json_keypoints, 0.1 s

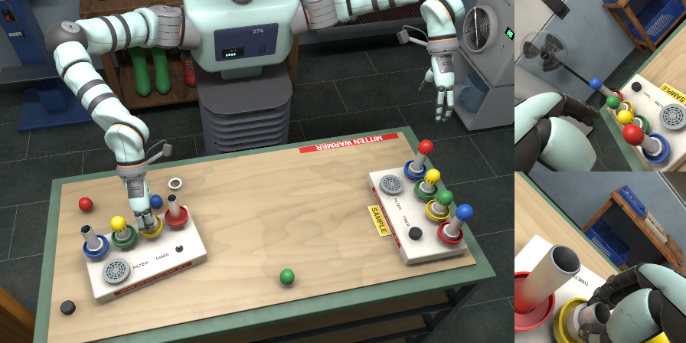R 635 -326 958, 0 0 -100, 100 -9 0, 16, tips 13 26 103, 20 54 105, 5 55 105. L 551 361 1113, 0 0 -100, -100 0 0, 81, tips 13 10 103, 18 -89 104, 3 -90 105. Base. Camera 1205 -187 1806, -61 12 -79, 20 98 0
{"right": {"points": [634.3, -326.6, 1077.7, 616.6, -324.8, 957.7, 652.5, -327.9, 957.8], "thumb": [13.4, 25.9, 103.5], "index": [20.4, 54.4, 104.6], "middle": [5.3, 54.7, 104.6]}, "left": {"points": [551.4, 361.0, 1232.9, 501.2, 361.0, 1112.9, 601.8, 361.1, 1113.0], "thumb": [12.7, 10.3, 103.3], "index": [17.8, -89.0, 104.3], "middle": [3.4, -89.5, 105.3]}, "base": [0.0, 0.0, 0.000]}

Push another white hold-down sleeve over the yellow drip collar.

{"right": {"points": [635.0, -325.8, 1062.6, 623.7, -324.8, 942.7, 644.8, -326.6, 942.5], "thumb": [13.4, 30.5, 102.5], "index": [19.4, 51.5, 104.2], "middle": [5.3, 50.8, 103.6]}, "left": {"points": [552.8, 360.6, 1232.3, 502.4, 360.8, 1112.3, 603.0, 360.8, 1112.2]}}
